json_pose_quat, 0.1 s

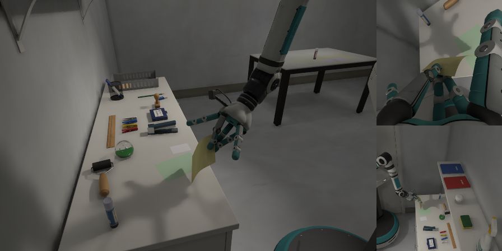R 521 271 932, 32 68 -66, -29 -59 -75, 0, tips 0 -8 151, 110 -36 132, 6 6 151, -5 4 150, -108 -35 134. Camera 284 778 1309, 47 -74 -48, -85 -52 -3
{"arm": {"position": [0.521, 0.271, 0.932], "rotation": [0.402, -0.888, 0.206, -0.090], "gripper": 0.000, "thumb": [0.000, -0.008, 0.151], "index": [0.110, -0.036, 0.132], "middle": [0.006, 0.006, 0.151], "ring": [-0.005, 0.004, 0.150], "little": [-0.108, -0.035, 0.134]}}

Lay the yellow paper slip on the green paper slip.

{"arm": {"position": [0.548, 0.265, 0.932], "rotation": [0.411, -0.900, 0.134, -0.058], "thumb": [0.000, 0.001, 0.146], "middle": [0.001, 0.001, 0.148], "ring": [-0.001, 0.002, 0.148], "little": [-0.107, -0.035, 0.133]}}
